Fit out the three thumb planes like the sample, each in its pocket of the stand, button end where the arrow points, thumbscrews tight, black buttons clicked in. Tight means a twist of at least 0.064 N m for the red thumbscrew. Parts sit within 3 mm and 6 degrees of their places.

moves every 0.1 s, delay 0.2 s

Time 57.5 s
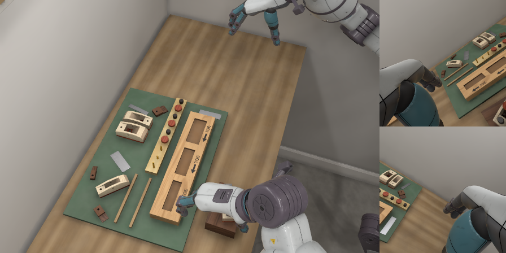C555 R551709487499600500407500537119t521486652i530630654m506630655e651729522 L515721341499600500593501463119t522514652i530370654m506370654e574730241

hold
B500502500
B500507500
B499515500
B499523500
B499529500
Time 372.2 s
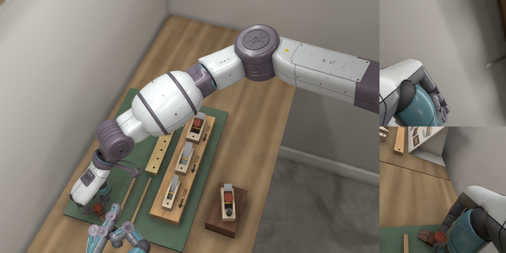C555 R431770370499600500421499439011t522535653i524576655m509556579e546684440 L466676323504483599600501497000t529446600i526441654m508446593e559753204

R512476512493506502500
R518474519490509503500e529490534 L501500502
R523475525487511503500e537493539 L501504508499501500500
R525474527485512502500e541495539 L500508516498501500500
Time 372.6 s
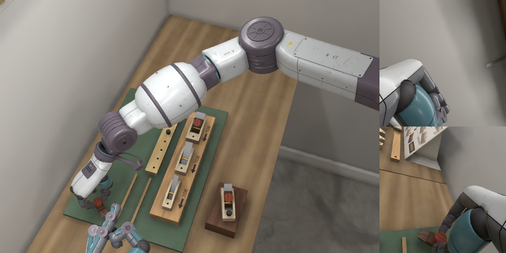C555 R434762373497600493417494444011t522535653i524576655m509556579e553680450 L465676323504483598600501496000t529446600i526441654m508446593e559753204

R526477527484513501500e544500537 L499516527496502501500
R526478526483513501500e544501534 L498522537495504501500
R525478526483512500500 L498525543495505501500
R526481527483512499500 L498529545494505501500
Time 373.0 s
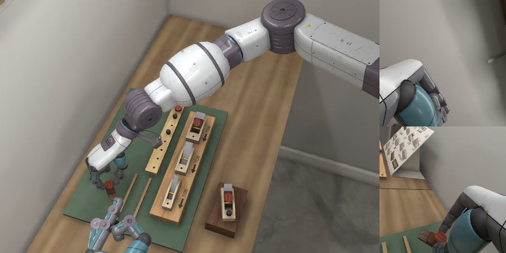C555 R444751383491596474409481462011t522535653i524576655m509556579e571678465 L466681331506487599600502494000t529446600i526441654m508446593e555754209

R525482527483512499500 L498531545494504501500
R526482527483512499500 L499532544494504501500
R526483526483511498500e542501519 L499534543495505501500
R525483526483510498500t500514497 L499533543495505501500
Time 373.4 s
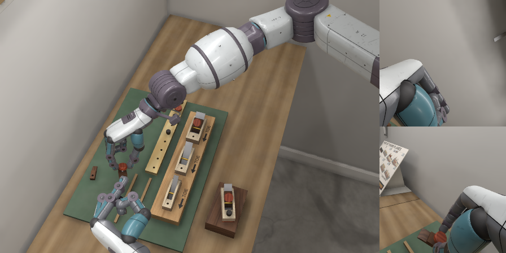C555 R455741395484586452404475486011t522535653i524576655m509556579e589680475 L465695352514496599599502486000t529446600i526441654m508446593e549757219

R525483525483510497500 L498534542495505500500
R526486525483510496500 L498536541495505500500
R525485526483509496500 L498536540496505501500
R525488525482509495500 L499537540496505501500
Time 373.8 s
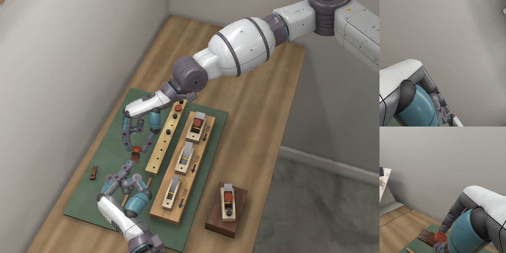C555 R464734404479575438403477504011t521535653i524576655m509556579e606680482 L464707367521501598598502479000t529446600i526441654m508446593e542757228

R525489524482508495500 L499536539496504500500
R525489525482508495500 L500532538496503500500
R524491524482507495500e536508504 L504524538497503500500
R523491522483506495500 L507515538
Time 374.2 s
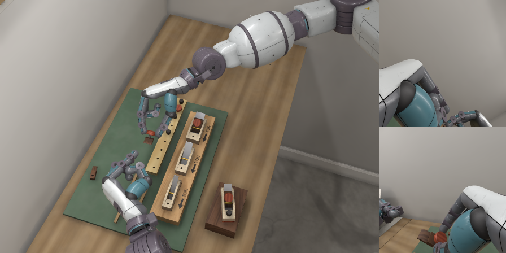C555 R476728415474558422403488523011t521535653i524576655m509556579e623684485 L464724386528507596596501472000t529446600i526441654m508446593e537758237

R517493517487504496500 L509507537
R512494512491502497500 L510502535
R506498506 L508501526499500500500
L505501517
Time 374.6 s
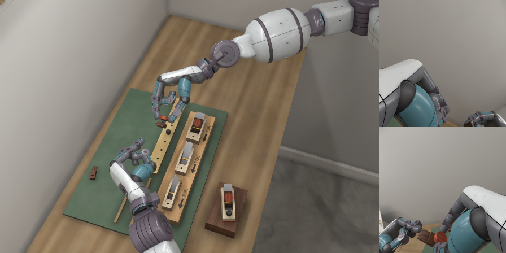C555 R483724422472544415405498530011t521535653i524576655m509556579e634686486 L467728399530508595595501470000t529446600i526441654m508446593e537762251

L502499508
hold
hold
hold
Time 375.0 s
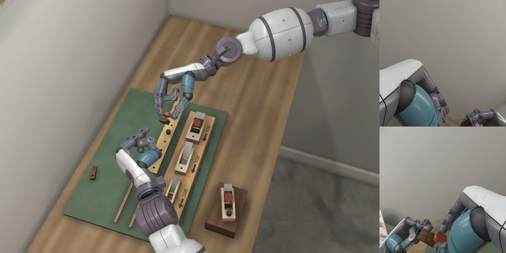C555 R484724423472543414405500531011t521535653i524576655m509556579e634686485 L469728406530509595595501470000t529446600i526441654m508446593e538763256

L505497506
L510494511
L513492515500499501500
L513491513
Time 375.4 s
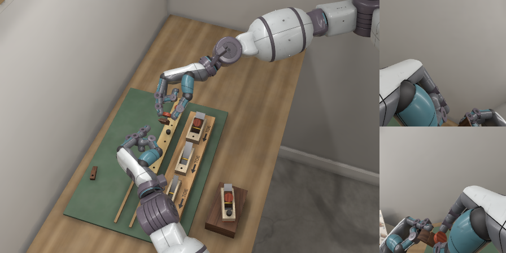C555 R484724422472543414405500531011t521535653i524576655m509556579e634686485 L471727408530509595595501470000t529446600i526441654m508446593e539764259

L517487503
L521484491
L526489486
L530499489e522509490
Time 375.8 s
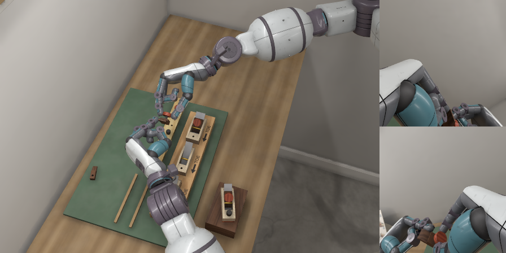C555 R484724423472543414405500530011t521535653i524576655m509556579e634686485 L479721409528509595596501471000t529446600i526440654m508446593e545768263

L530512497e524509491
L525521504
L514528511
Rt503514496 L501529514
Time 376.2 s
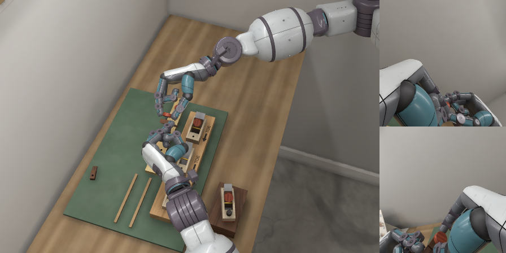C555 R484724422472543414405500530011t520535653i524576655m509556579e634686485 L489725407528509595596502471000t529446600i526440654m508446593e555772260

L488524516
L478518516
L471507512
L469496507
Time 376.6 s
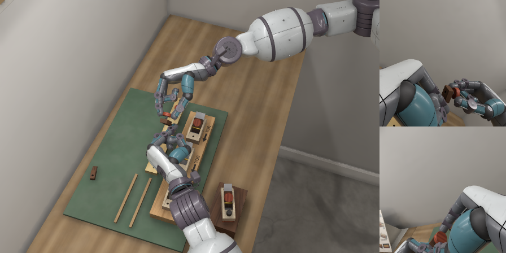C555 R484724423472543414405499531010t521535653i524576655m509556579e634686485 L486735414529509595596502471000t529446600i526441654m508446593e553771262

L473484500
L479476494
L491471488
L503471485500500500500
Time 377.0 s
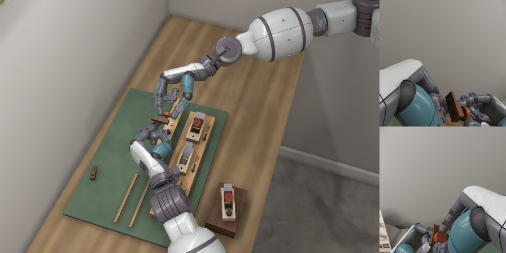C555 R484724423472543414405500531011t521535653i524576655m509556579e634686485 L475730414529509595596501471000t529446600i526441654m508446593e543766264

L517478484
L525486486
L530497490
L531508495
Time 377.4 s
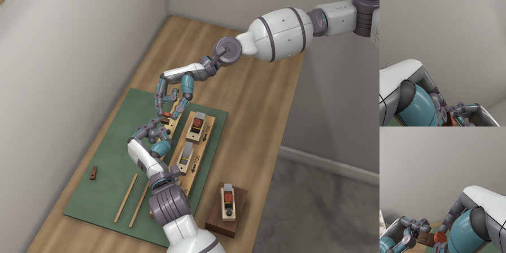C555 R484724423472543414405500530011t521535653i524576655m509556579e634686485 L480721408529509595596501471000t529446600i526440654m508446593e546768261

L526520503
L517526509e516506498
L503529514e504502501
L491527516e494498504
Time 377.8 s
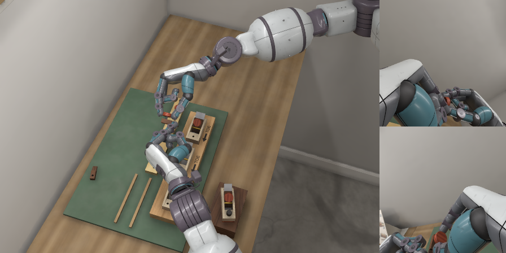C555 R484724423472543414405500530011t521535653i524576655m509556579e634686485 L490728409529509595596501471000t529446600i526440654m508446593e555772260

L480520516e483494506
L472510513e475490507
L469497508i500499500e472488506
L471487502e474487505
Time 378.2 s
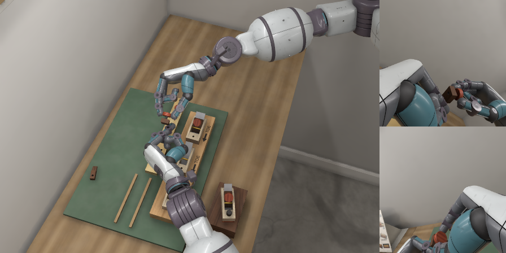C555 R484724423472543414405499531010t521535653i524576655m509556579e634686485 L484736415529509595596502471000t529446600i526441653m508446593e549770262

L479476495e481490502
L488472490i500498500e489493498
L502472486e499499496
R500499500 L513475484e507504493
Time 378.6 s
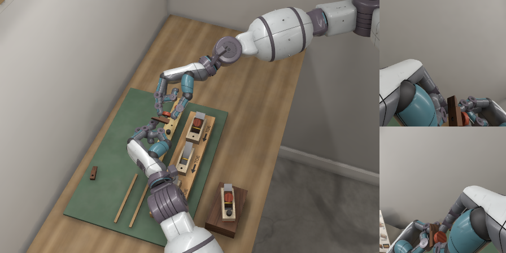C555 R484724423472543414405500530011t521535653i524576655m509556579e634686485 L474726413529509595596501471000t529446600i526440654m508446593e541765263

L524485485e517509492
L529494488i499498500e523511492
R500498500500501500500 L531506495e526511494
L527518501i499497500e525511496
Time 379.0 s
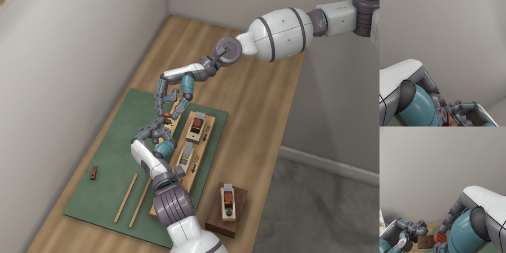C555 R484724423472543414405500530011t521535653i524576655m509556579e634686485 L482721408529509595596501471000t529446600i526440654m508446593e547768260

L518526508e519509499
L507528512e509505502
L494527516e497499504
L483522516e486494506
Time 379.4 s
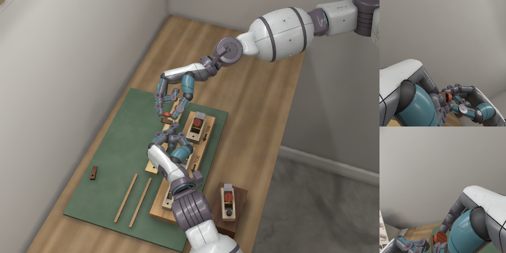C555 R484724423472543414405500531011t521535653i524576655m509556579e634686485 L490730410529509595596501471000t529446600i526440654m508446593e555772260

L474511514e477490507
L469502510i499496501e473488507
L470489503e473488505
L475479497i499496501e478489502
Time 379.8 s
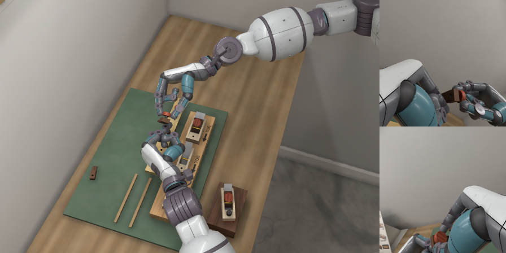C555 R484724423472543414405500531011t521535653i524576655m509556579e634686485 L481735416529508595596501471000t529446600i526440654m508446593e546768262

L486473490i499496501e487493499
L498470487e496497496
L512474484e507503494
L522481484e515507492
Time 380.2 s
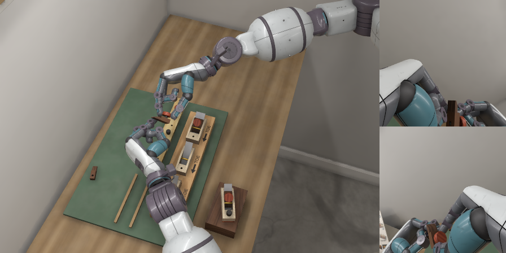C555 R484724422472543414405500531011t521535653i524576655m509556579e634686485 L475724412529509595596501471000t529446600i525438654m508446593e540765262

L529493487e522511492
L531504493e525512493
L528516500
L521523506
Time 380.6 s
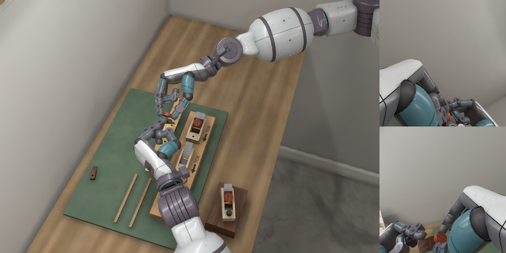C555 R484724422472543414405500531011t521535653i524576655m509556579e634686485 L485722407529509595596501471000t529446600i525438654m508446593e548769259

L509528512
L497529516
L484523516
L475515515
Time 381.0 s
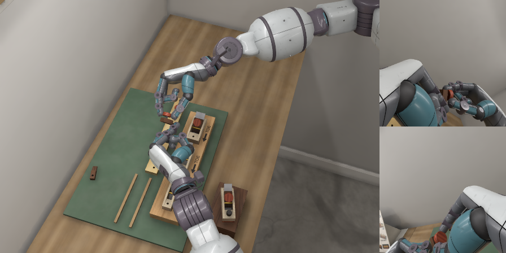C555 R484724423472543414405500531011t521535653i524576655m509556579e634686485 L490732411529509595596501471000t529446600i525439654m508446593e554771260

L469502510
L469492505
L475481498
L483475493i499496500
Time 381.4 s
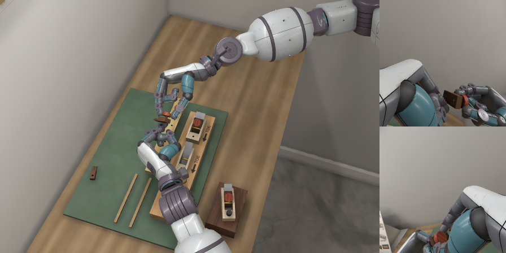C555 R484724423472543414405500531011t521535653i524576655m509556579e634686485 L479734416529509595596501470000t529446600i526439654m508446593e544767262

L493476491
L499483492e496498497
L502489494i499496501e499499496
L502493496
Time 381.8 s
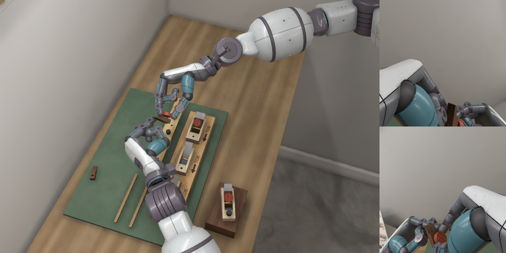C555 R484724422472543414405500531011t521535653i524576655m509556579e634686485 L474725413529509595596501471000t529446600i525438654m508446593e539764262

L501496498
hold
Li500498500
hold
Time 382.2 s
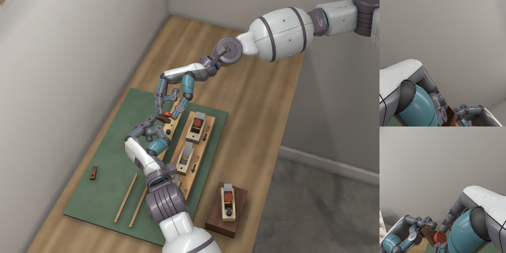C555 R484724422472543414405500531011t521535653i524576655m509556579e634686485 L475724412529509595596501471000t529446600i525437655m508446593e539764261

Li500499500
L499502497i499498500
L498505494
L495510488
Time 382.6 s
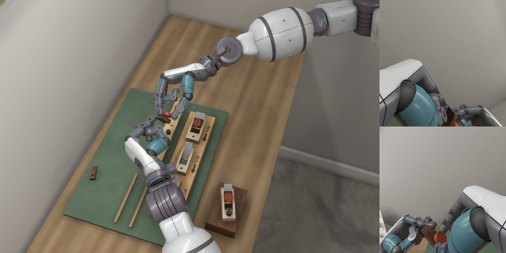C555 R484724423472543414405500531011t521535653i524576655m509556579e634686485 L475724412529509595596501471000t529446600i525438654m508446593e539764261

L492513482
L489516472i500499500
R500501499502499499500 L488516466i500501500
R501502498506499499500 L489507461501499499500
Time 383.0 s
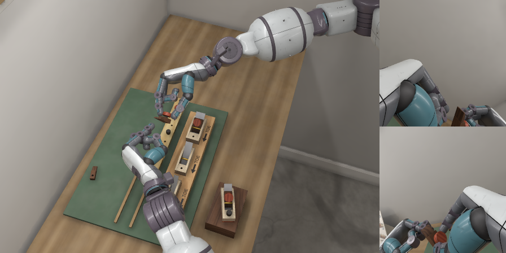C555 R484724423472543414405500531011t522535653i524576655m509556579e634686485 L472728405529509595596502471000t529446600i526439654m508446593e538762252

R502502497510498499500 L492494459502498499500
R503502497514497498500 L496478459503497500500i500501500
R504503497518497497500 L498467459503496500500
R504503497519497497500 L499461459503496500500
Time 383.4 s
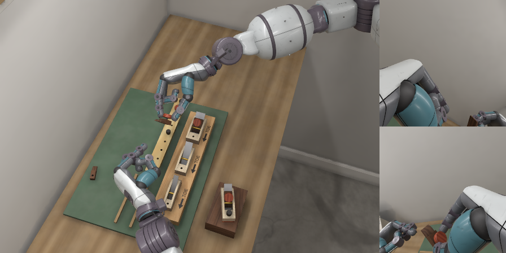C555 R485725422475554419404498528011t522535653i524576655m509556579e633680486 L468727388526506596596501474000t529446600i526439654m508446593e539759236

R503504496519496497500 L499461458504496499500
R503504495520496496500e488482501 L499462458505496499500e510495474
R502504495520495496500e487484500 L499464457505495499500e511494474
R502503496519495496500e486487500 L499464456505495500500e511493474
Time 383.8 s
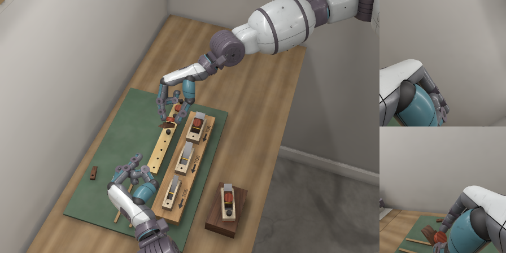C555 R486728421481574436403495523011t522535653i524576655m509556579e629671487 L468711371520501598598502480000t529446600i526440654m508446593e544758227

R503505495519495495500 L499464455505496500500e511493474
R503505495519495495500 L499465455505496499500e511492474
R503506495519495495500 L498465455505496499500
R503506494519495495500 L498467454506496499500
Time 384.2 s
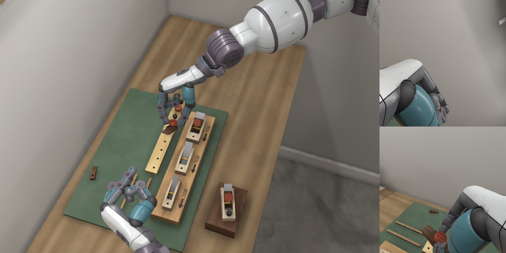C555 R488731420491591460401496514011t522535653i524576655m509556579e623667487 L467694350512494599599502488000t529446600i526440654m508446593e549755216

R503506494519495494500 L498470453506496499500
R503506494518494494500 L499472453506496499500
R503507494518494493500 L498473456506496499500
R502507494518494493500e471489493 L499480466505497500500
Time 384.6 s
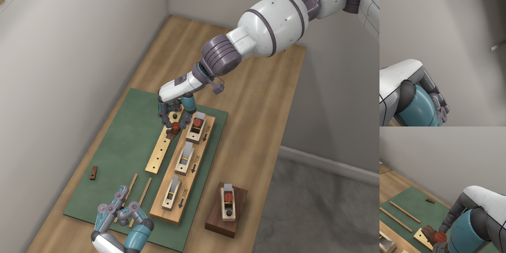C555 R490734418500599484400501506011t522535653i524576655m509556579e615664486 L466681330506486599600501494000t529446600i526440654m508446593e555750204

R502507493518494493500e469488492 L499487478503498500500
R502507494518494493500 L499494489
R503510494518495492500
R503509494518495492500 L500500500501500500500
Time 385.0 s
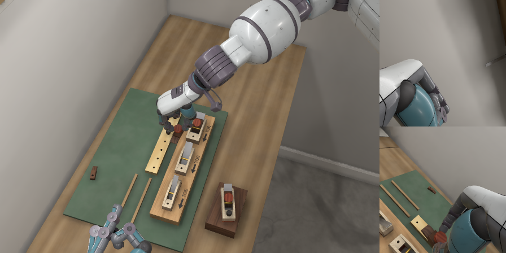C555 R491737417509599506400509500011t522535653i524576655m509556579e604661483 L466676322504483598600501496000t529446600i526440654m508446593e559747198

R503509494518495491500
R503509493517494491500e464490485 L500500500
R502509493517494491500e464489483
R503510494517495491500e463492481
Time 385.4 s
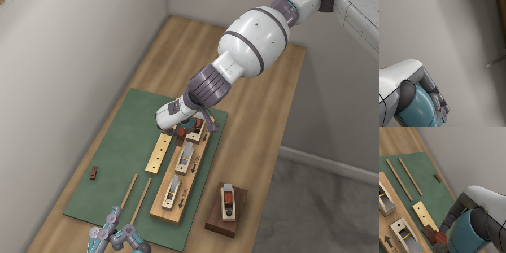C555 R493741416519592534403522496010t522535653i524576655m509556579e590658478 L466676322504482598600501496000t529446600i526440654m508446593e559747198

R503510494517495491500e463493479
R503512494517496490500
R503511495516496490500
R503515495513497492500
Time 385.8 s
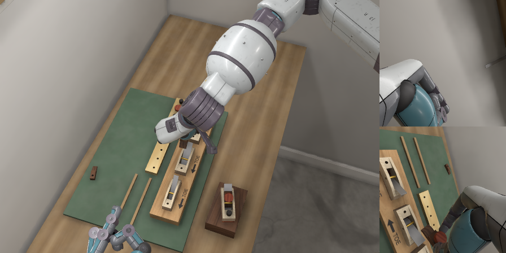C555 R494744415526580554406533496010t522535653i524576655m509556579e576655470 L466676322504482598600501496000t529446600i526440654m508446593e559747198

R502517496509497494500
R501515498505498497500
R501512500
R501507500
